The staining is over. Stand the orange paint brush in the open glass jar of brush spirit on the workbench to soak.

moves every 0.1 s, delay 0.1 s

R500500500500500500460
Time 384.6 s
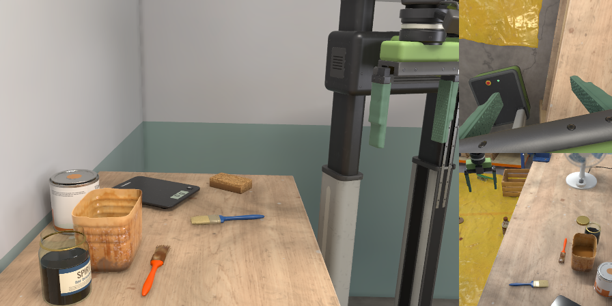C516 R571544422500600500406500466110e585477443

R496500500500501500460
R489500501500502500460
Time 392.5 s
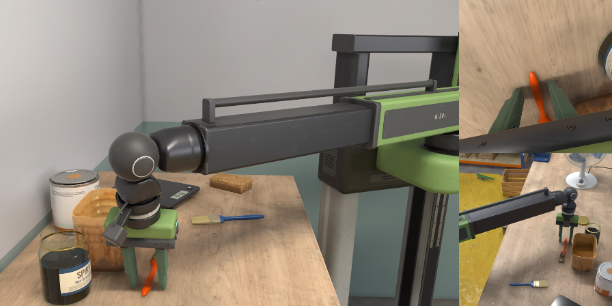C516 R466612429501596527400499504041e487548425

hold
hold
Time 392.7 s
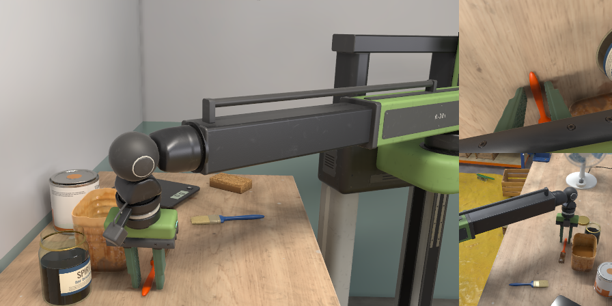C516 R466612429501596527400499504024e486548425

hold
hold
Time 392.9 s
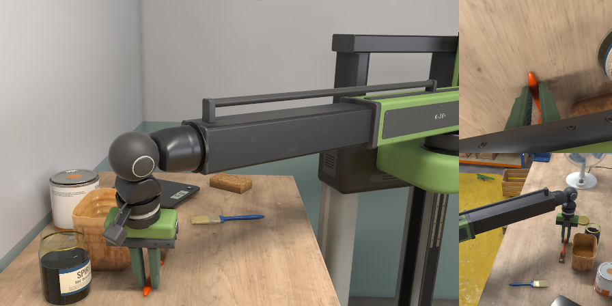C516 R466612429501596527400499504014e486548425

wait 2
R500494500e499495499
R500486500e499486499
R500476500e499478498
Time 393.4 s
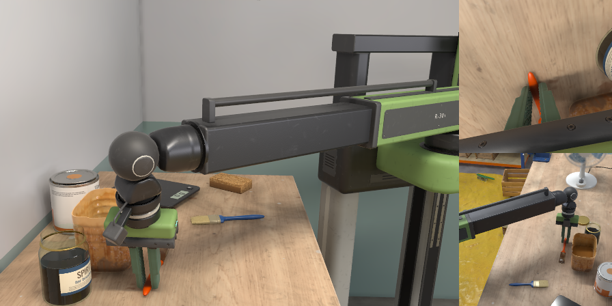C516 R466612429501596527400499504014e486547425

R500472499e499472499
R500473499e499473499
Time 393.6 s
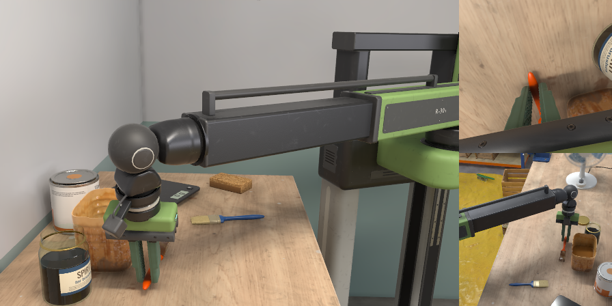C516 R466608429501596527400499504014e486545425

R500481499e499481499
hold
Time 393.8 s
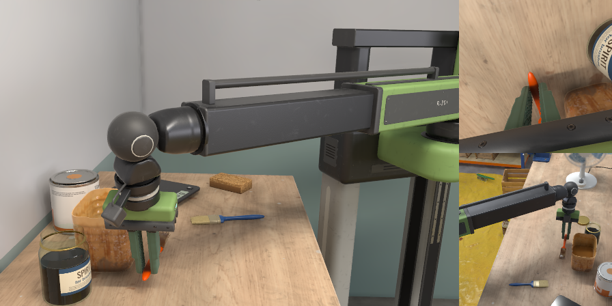C516 R466604428501596527400499504014e486540425

R500496500
hold
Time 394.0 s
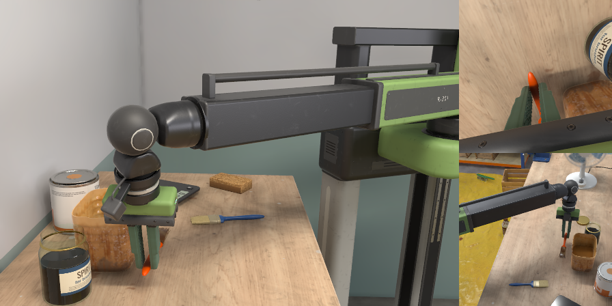C516 R466602428501596527400499504014e486538424

hold
R502500497500499502500
R504500493499498506500
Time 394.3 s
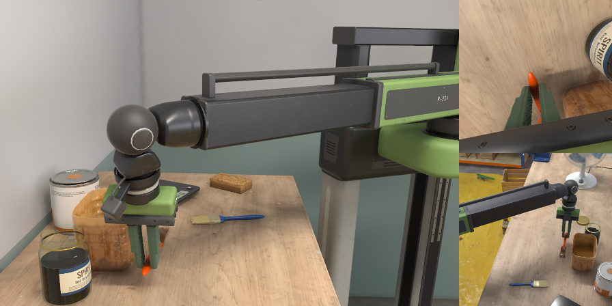C516 R466602428501596527400499504014e486538424

R509500487497495513500
R513498481495492520500
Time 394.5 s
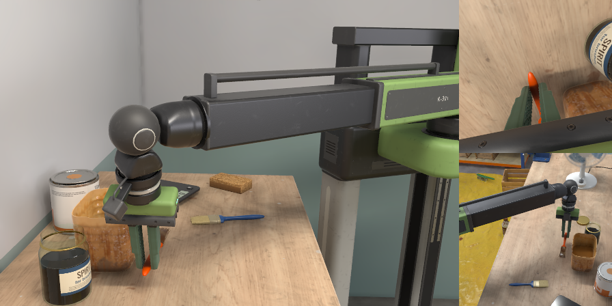C516 R467602428499596527400498504014e488538424

R517495475491490526500
R519490472487489529500
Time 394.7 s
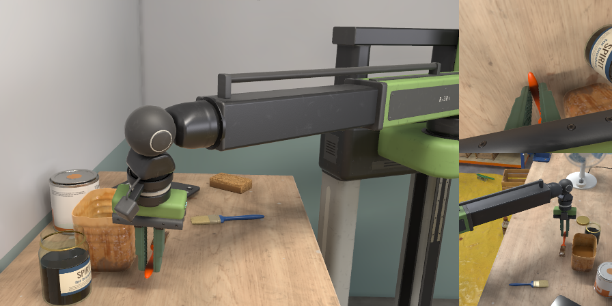C516 R468602425490596525401489500014e495538424

R520484472482489530500
R519478474478490529500
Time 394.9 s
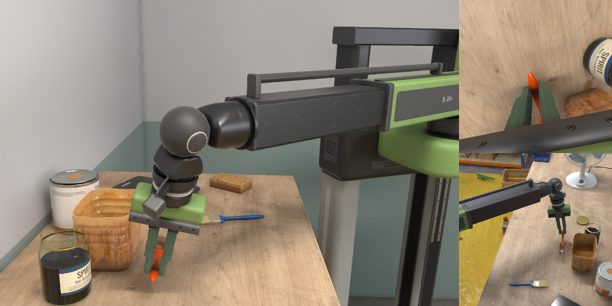C516 R471601421474595518403475496014e508538425

R517472477472493527500
R514465481466495525500
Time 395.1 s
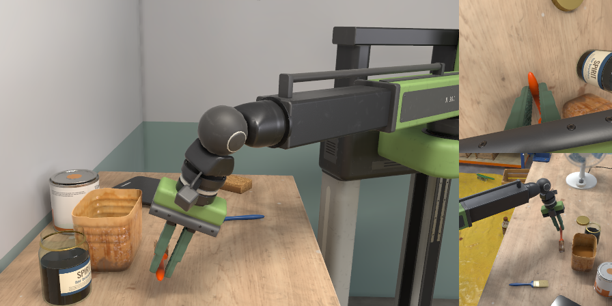C516 R474599417459591506409459494014e521538429

R510457486460499522500
R505448491455502519500
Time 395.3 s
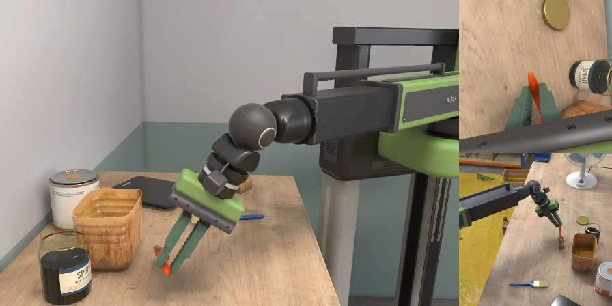C516 R477594414447584490415447499014e531538437

R497440497452505517500
R490432502451507514500
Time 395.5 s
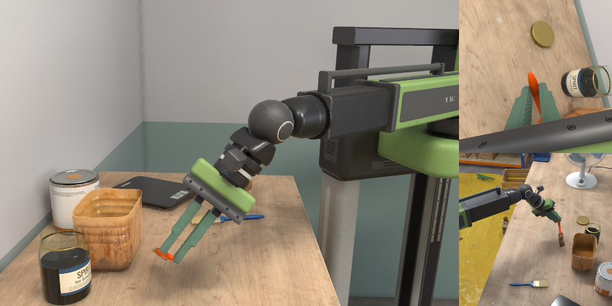C516 R478587412439574472421440512014e538538446

R481427506450509513500
R473423510449511511500
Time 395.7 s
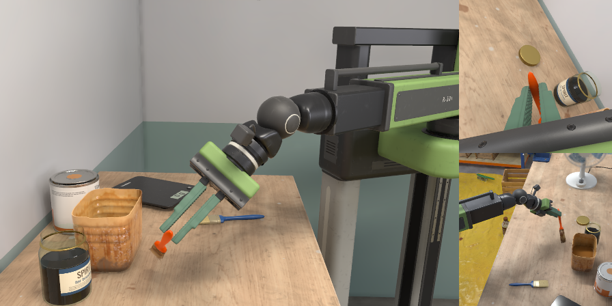C516 R477578412433560457426439530014e542538456

R463422515450513509500
R453425519451514507500
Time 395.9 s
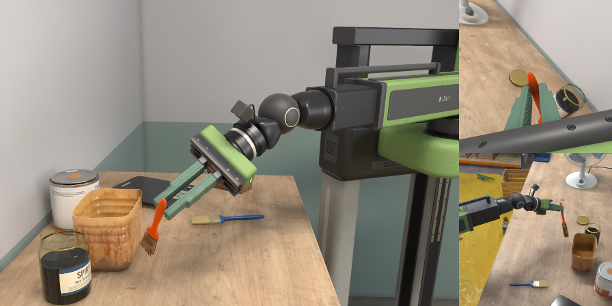C516 R474567412428544447431446549014e543538463

R441434523454515503500
R432447526458515500500
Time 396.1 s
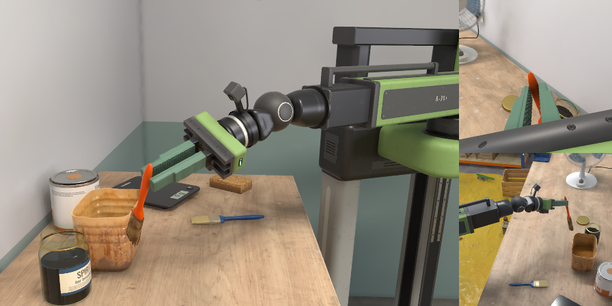C516 R468556415423527442437459566014e541538467

R432466526466512496500
R437483525475509493500
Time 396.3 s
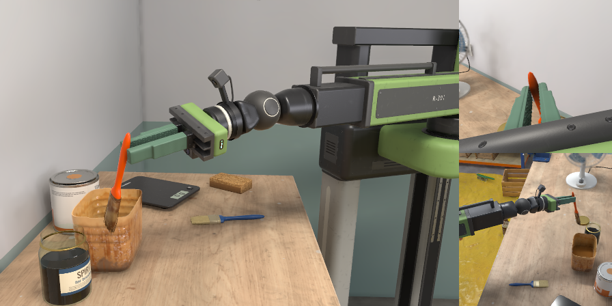C516 R458547418418513444442476578014e535538468

R451495520484506492500
R466501515490504494500
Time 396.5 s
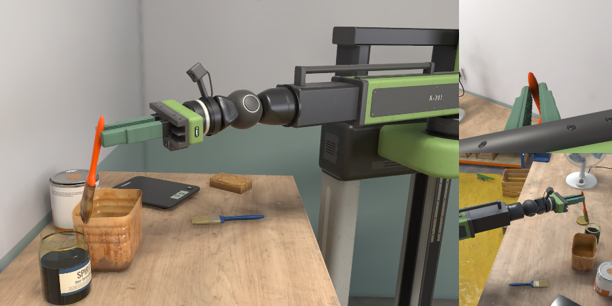C516 R448543421416508447446491584014e527538469

R481503508495502496500
hold
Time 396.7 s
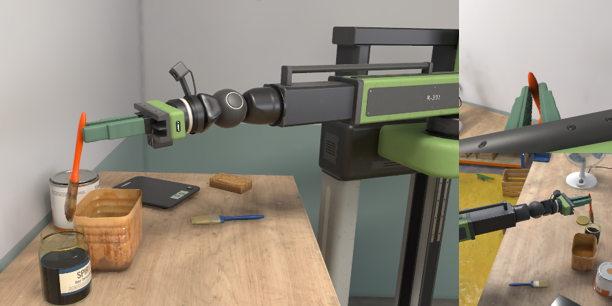C516 R442543424415508449448499586014e521538470

R496501502
hold
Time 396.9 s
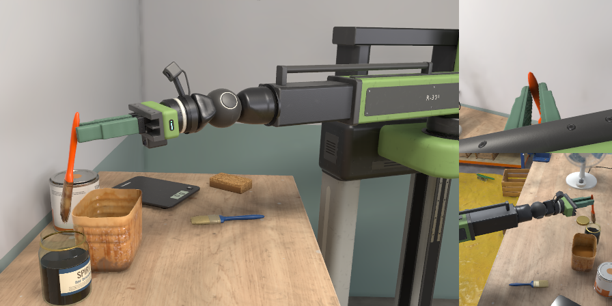C516 R440543425414508449449501586014e519538471

hold
hold
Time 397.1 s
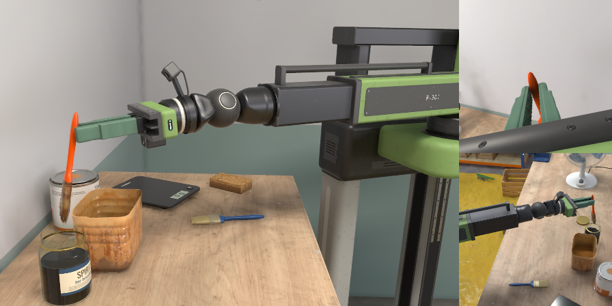C516 R439543425414508449449501586014e519538471

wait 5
R498503498500499498500
R496508497501498497500
R492516495503497494500
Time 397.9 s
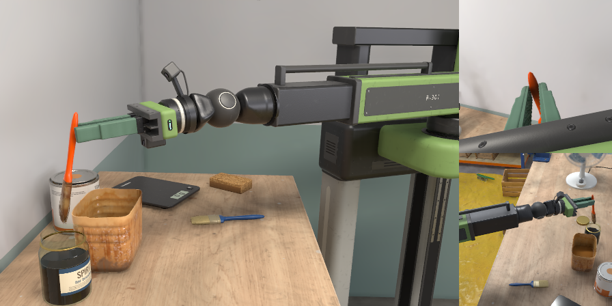C516 R439543425414508449449501586014e519538471

R488525493506495491500
R485531491507494488500
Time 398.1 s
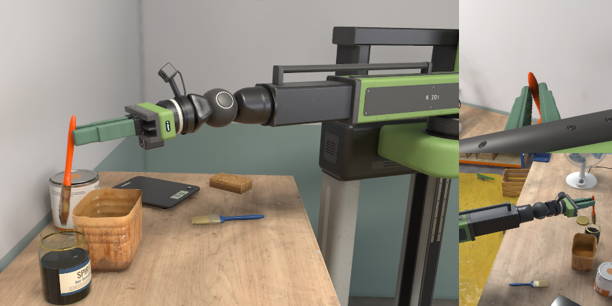C516 R438545424415511448448502585014e517538471

R484535490508492487500
R485537490509491486500
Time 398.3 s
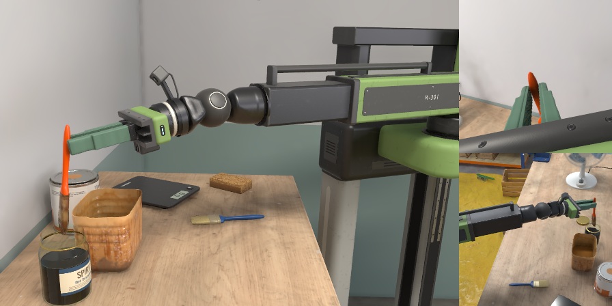C516 R436549423418517446445501584014e514538470

R487537491510491486500
R487537490511490487500
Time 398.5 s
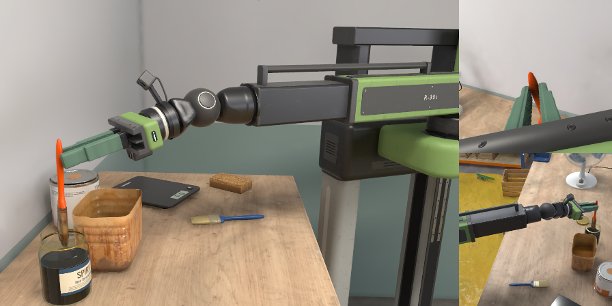C516 R434555421422525443442502581014e509538470

R488536490511490487500
R489535489511489487500
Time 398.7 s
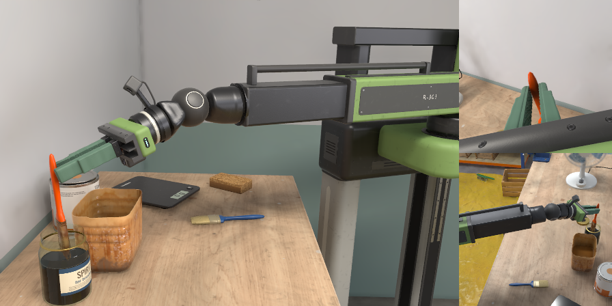C516 R432560420426534441438501578014e504538470

R491534489511489488500
R494532490511489489500
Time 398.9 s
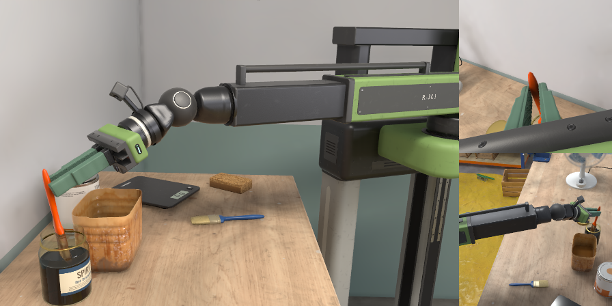C516 R430566418432542439434501575014e498538469

R496529492510489490500
R499524495509490491500
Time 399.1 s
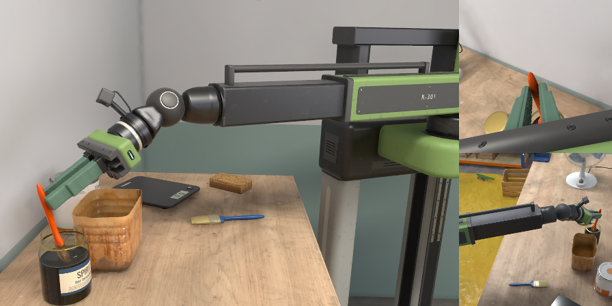C516 R429571416439549438429501571014e493538468

R500519498507491493500
R501513499505493495500
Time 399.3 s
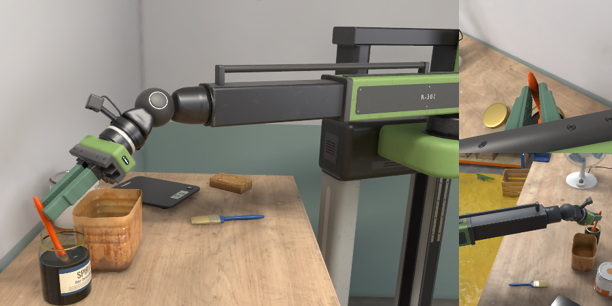C516 R428575415445555438426501567014e488538467

R502509500
R501505499502498498500
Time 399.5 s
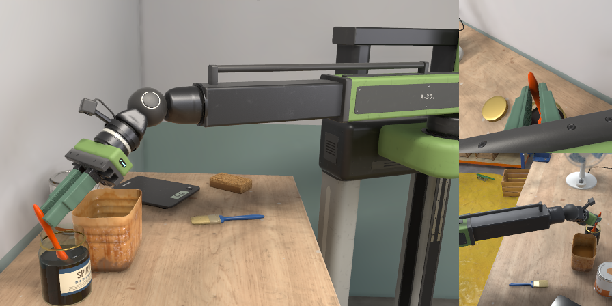C516 R428577415449559437423501564014e485538467

R501502500501499499500
hold
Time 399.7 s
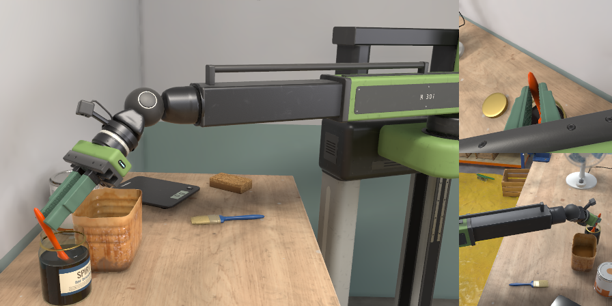C516 R428578415451561437422501562014e484538467

hold
hold
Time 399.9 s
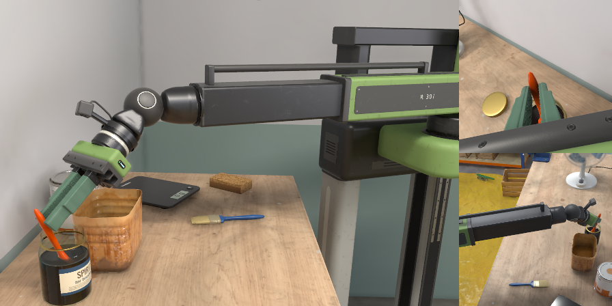C516 R428578415451561437422501562014e484538467

R500500499
hold
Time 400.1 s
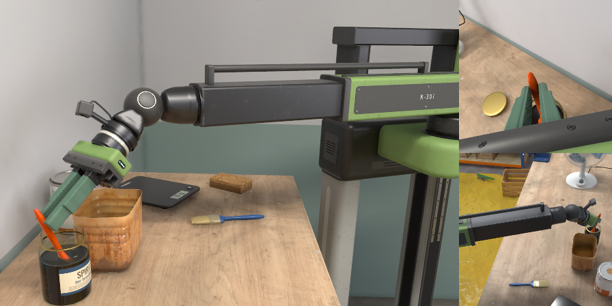C516 R429578415451561437421501562014e484538467

R500500499500500500526
hold
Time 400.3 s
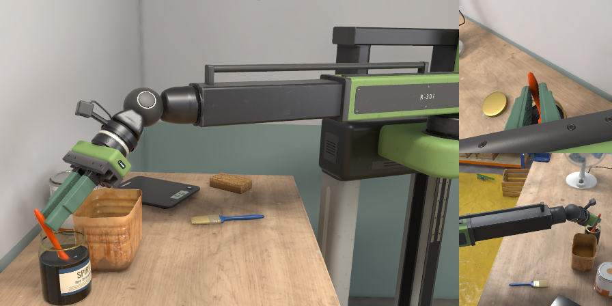C516 R428578415452561437421501562014e484538467

hold
hold
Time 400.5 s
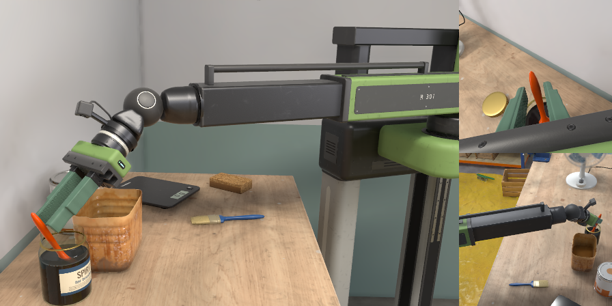C516 R428578415452561437421501562035e484538467

R502499502
R504498505500501501500
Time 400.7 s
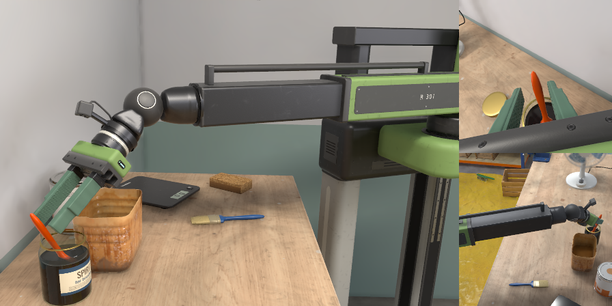C516 R429578415452561437421501562040e484538467

R510496512499502502500
R516493521499504504500
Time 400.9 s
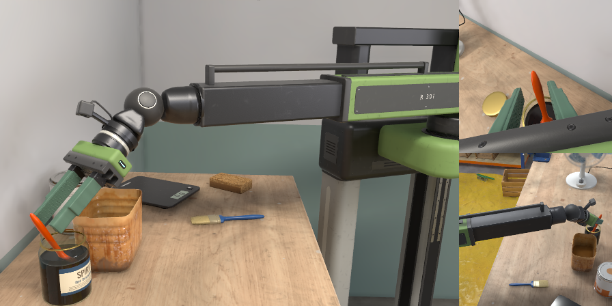C516 R429578416451561437422501562040e485538468

R524490530498505506500
R530487537497507507500
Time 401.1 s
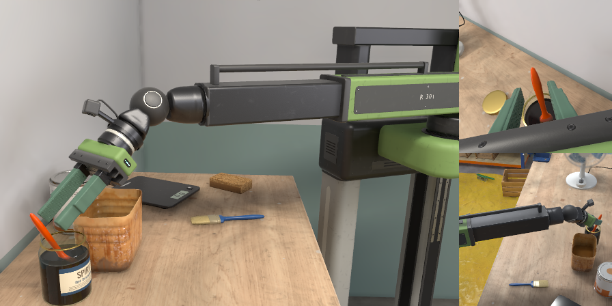C516 R431578418449560438423500563040e488538470

R533486540497507507500
R532486540497507507500
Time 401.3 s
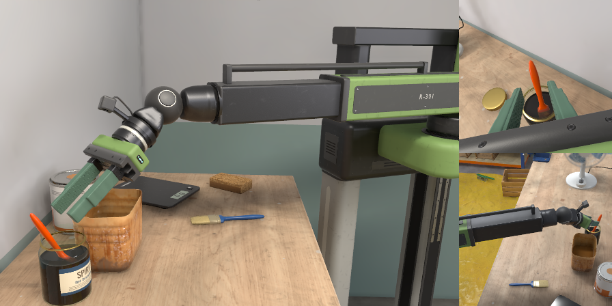C516 R435576424445557439425498566040e495538474

R527488534498506506500
R520490526498505505500
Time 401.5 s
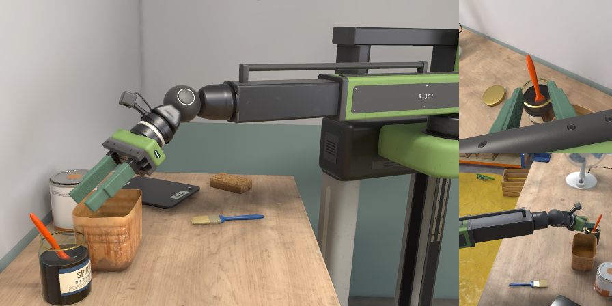C516 R440574430441554440427497569040e503538480

R513494516
R507497508
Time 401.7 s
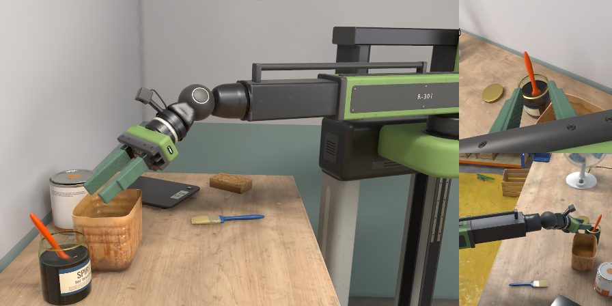C516 R444572435438551441430496571040e509538483

hold
R501499501
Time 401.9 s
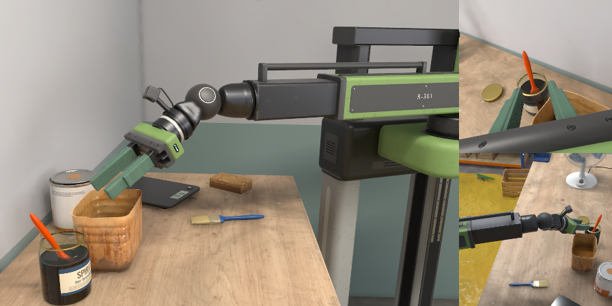C516 R445571437436550441430495572040e511538485

hold
hold
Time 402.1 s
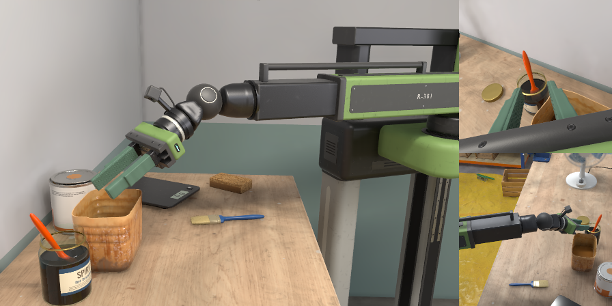C516 R445571437436550441431495572040e511538485

hold
hold
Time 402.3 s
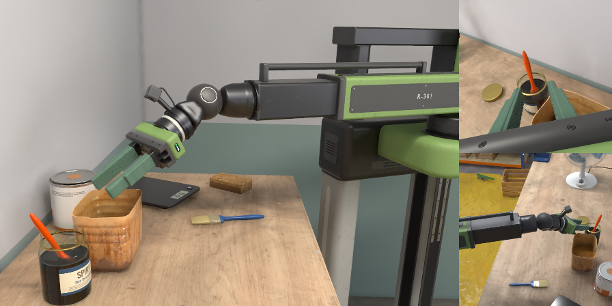C516 R445571437436550441431495572040e511538485

hold
hold
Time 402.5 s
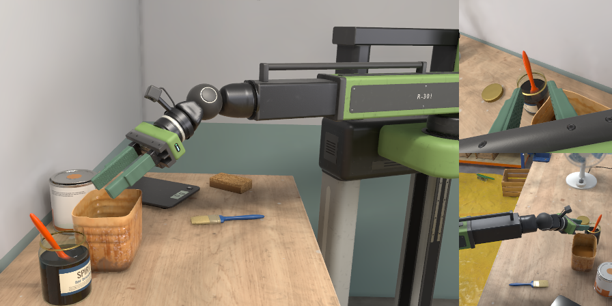C516 R445571437436550441431495572040e511538485

hold
hold
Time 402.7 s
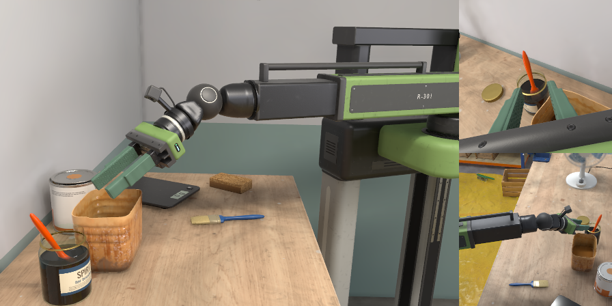C516 R445571437436550441431495572040e511538485

done
